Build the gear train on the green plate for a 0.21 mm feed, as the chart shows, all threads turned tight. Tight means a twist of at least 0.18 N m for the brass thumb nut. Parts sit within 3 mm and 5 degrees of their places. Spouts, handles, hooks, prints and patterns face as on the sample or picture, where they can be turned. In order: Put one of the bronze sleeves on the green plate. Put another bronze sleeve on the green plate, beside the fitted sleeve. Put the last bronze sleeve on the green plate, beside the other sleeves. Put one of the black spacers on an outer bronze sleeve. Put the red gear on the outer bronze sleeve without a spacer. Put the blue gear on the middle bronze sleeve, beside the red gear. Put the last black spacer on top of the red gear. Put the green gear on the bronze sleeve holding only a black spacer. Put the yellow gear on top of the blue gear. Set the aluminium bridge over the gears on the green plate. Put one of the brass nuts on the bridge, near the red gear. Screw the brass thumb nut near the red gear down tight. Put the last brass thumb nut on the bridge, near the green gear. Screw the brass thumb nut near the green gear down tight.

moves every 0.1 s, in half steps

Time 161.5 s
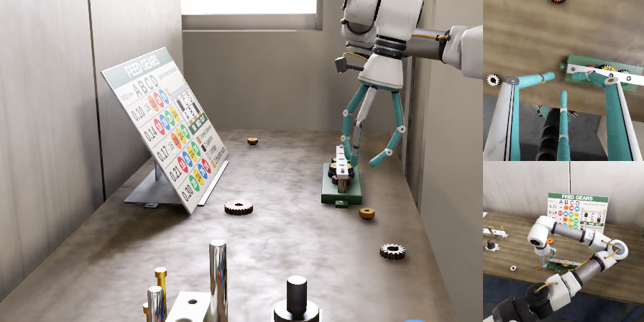C516 R559585536478597497539512591043t500472699i524515700m476514699e581533625

R507526403518388483500
R501536416517404473500
R501542432515424469500e437520432
R501542458509452475500e466514460
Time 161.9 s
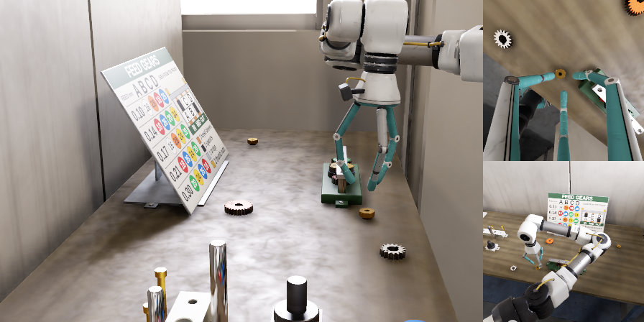C516 R560592522496600499486500599043t500472699i524515700m476514699e565538610

R504536479505474484500
R504524493
hold
hold
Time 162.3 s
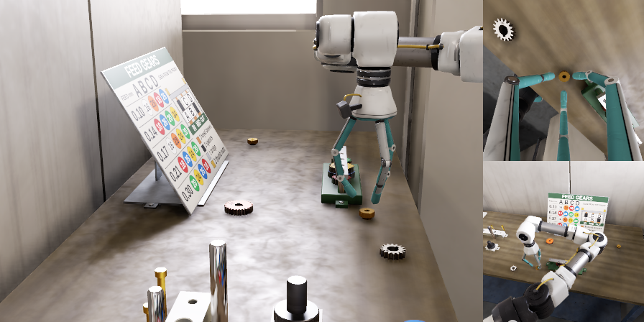C516 R560596520500600500479500598043t500472699i524515700m476514699e563539607

hold
hold
R501510498t500502499i497498499m502498499
R500524500t500506498i492495497m507495498
R500542500t500501500i498498500m501499500
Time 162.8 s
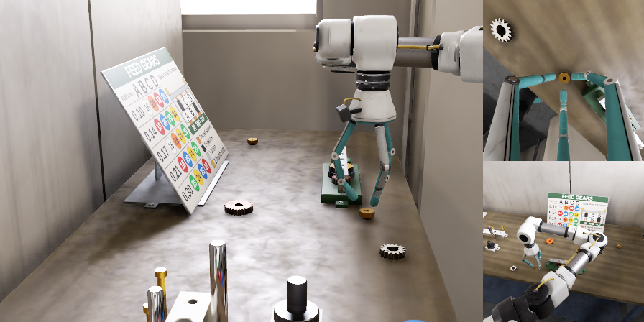C516 R560599520500600500479500598033t500476698i519512698m480511698e563539607

R502550501t500504500i495497499m505497499
R503544499t500498501i504502501m497502501
R503530499i503502501
R503514499499500502500i504502501
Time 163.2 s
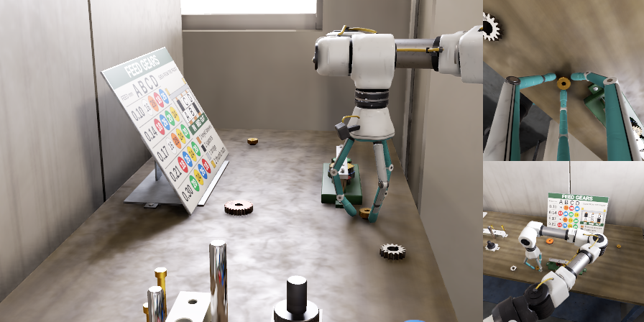C516 R559606520500600500479500598038t500474699i522513699m478513699e563541608

R503504499
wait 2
Rm499501501
hold
Ri501501501
hold
Rm498501501
Rt500502501i499499501m501499501
Rt500504500i496498500m503498500
